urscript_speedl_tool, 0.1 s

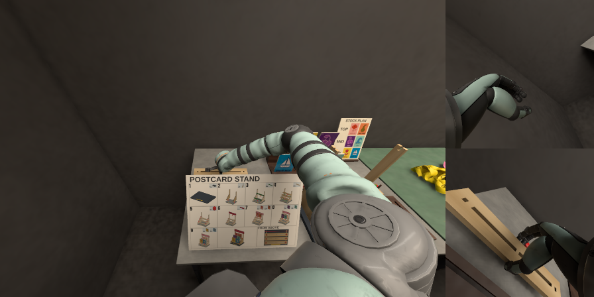R 6 618 540, -1 100 0, -4 0 100, 42, tips 12 11 104, 21 65 105, 6 65 105. L -507 233 102, -10 96 24, 30 26 -92, 18, tips 13 -24 105, 20 -54 105, 6 -54 105. Base. Head -33 38. Camera 672, 2 64 77, 100 -3 0

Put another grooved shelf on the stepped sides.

speedl(in_tool([-0.012, 0.009, -0.143, 0.01, -0.09, -0.09]), a=5) # right
rq_move(168) # right
set_thumb([0.000, 0.000, 0.000]) # right
set_index([0.000, 0.000, 0.000]) # right
set_middle([0.000, 0.000, 0.000]) # right
speedl(in_tool([0.000, 0.000, 0.000, 0.00, 0.00, 0.00]), a=5) # left
rq_move(199) # left
set_thumb([0.000, 0.000, 0.000]) # left
set_index([0.000, 0.000, 0.000]) # left
set_middle([0.000, 0.000, 0.000]) # left
set_base([0.000, 0.000, 0.00])
set_head([0.00, 0.00])
